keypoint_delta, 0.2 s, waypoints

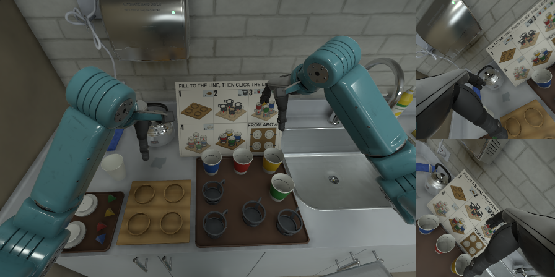R 179 366 441, 0 100 0, -21 0 98, 96, tips 15 -12 123, 21 106 124, 4 106 125. L -155 368 346, 0 100 0, 20 0 -98, 96, tips 15 12 123, 23 -105 124, 6 -106 125. Base. Head -12 47. Camera 676, 0 73 68, 100 0 0

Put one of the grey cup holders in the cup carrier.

R500500500 L519515500480500502520500498t500496501i501506501m500504500 B500500500 E500500
